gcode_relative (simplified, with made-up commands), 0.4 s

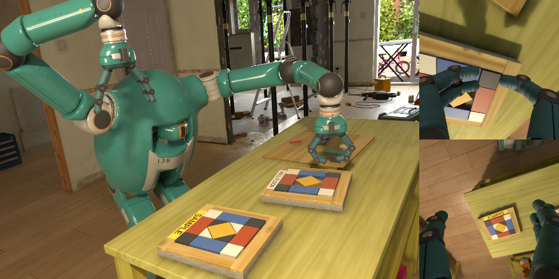R 357 -257 326, 0 0 -100, 0 100 0, 126, tips 0 -75 146, 12 74 147, -12 74 147. L 628 244 61, 1 0 -100, 80 60 1, 27, tips 0 23 129, 12 -21 131, -12 -21 131. Base. Camera 1192 -651 468, -76 59 -28, 64 76 -10

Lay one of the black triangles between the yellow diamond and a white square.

T2 G91 G1 X-48.3 Y89.2 Z-11.7 A-0.4 B0.4 C15.8 S23.4
T2 M100 (thumb) 0.0 -0.7 -0.3
T2 M100 (index) 0.0 0.5 -0.1
T2 M100 (middle) 0.0 0.5 -0.1
